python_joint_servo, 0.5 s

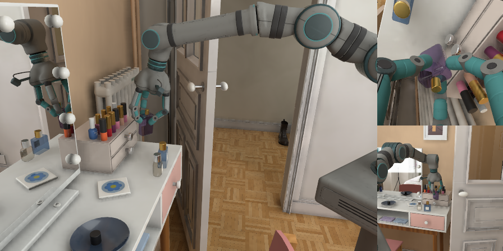R joints -41 46 9 47 0 64 -2, 658 472 152, 18 17 -97, 70 67 25, 27, tips 0 -24 178, 18 11 176, -22 13 178. Camera -207 897 503, 76 -54 -37, -57 -82 2
arm.servo_j([-0.720, 0.801, 0.152, 0.820, 0.008, 1.118, -0.043])
arm.gripper.move(0.027)
arm.move_thumb(0.000, -0.024, 0.178)
arm.move_index(0.018, 0.011, 0.176)
arm.move_middle(-0.022, 0.013, 0.178)

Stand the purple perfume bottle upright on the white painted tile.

arm.servo_j([-0.851, 0.818, 0.156, 0.819, -0.004, 1.143, 0.034])
arm.gripper.move(0.012)
arm.move_thumb(0.000, 0.001, 0.164)
arm.move_index(-0.007, 0.000, 0.160)
arm.move_middle(0.009, -0.009, 0.154)
